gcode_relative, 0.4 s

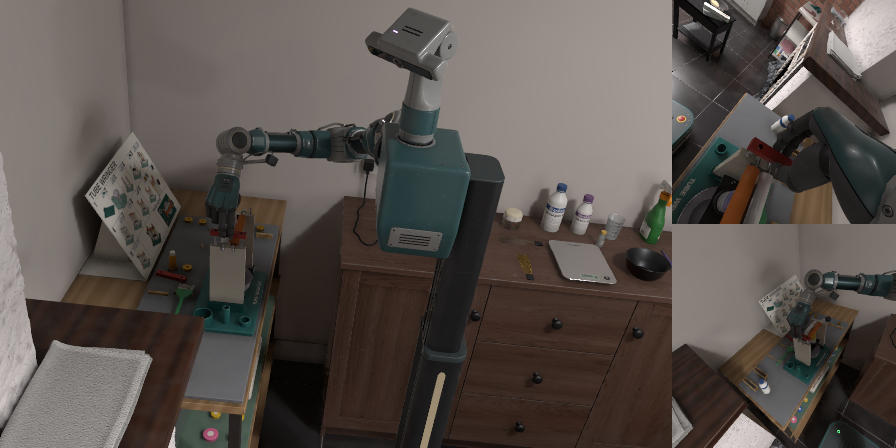R 453 -173 277, 2 4 -100, 1 100 4, 12, tips 15 32 124, 24 58 125, 6 59 125, -10 42 56, -22 41 51. Base. Camera 209 1233 1194, -1 -85 -52, -99 -5 10

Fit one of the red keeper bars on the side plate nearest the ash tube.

G91 G1 X0.4 Y0.0 Z-0.7 A-0.3 B0.2 C0.2 S0.0
